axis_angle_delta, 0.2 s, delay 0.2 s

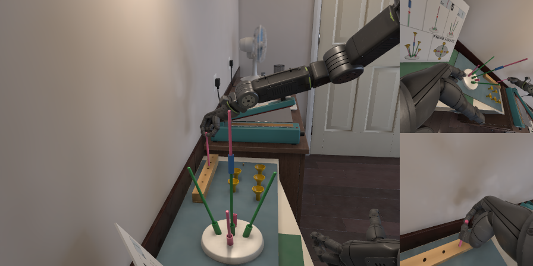R 526 -573 124, 44 23 -87, 46 -89 0, 0, tips 14 29 90, 16 45 92, 6 37 57, -8 35 50, -18 34 46. L 397 49 191, -22 -96 -15, -88 13 45, 81, tips 13 10 103, 18 -89 104, 3 -90 105, -11 -90 102, -24 -88 86. Base. Camera 678 455 533, -12 -93 -36, -99 15 -5

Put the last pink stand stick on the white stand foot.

right position: -0.1 1.5 0.5; rotation: 0.30 -0.25 0.92 2.5; thumb: 0.1 0.3 -0.1; index: 0.1 -0.4 -0.2; middle: 0.0 0.0 0.0; ring: 0.0 0.0 0.0; little: 0.0 0.0 0.0
left position: 0.0 0.0 0.0
base: 0.0 0.0 0.0
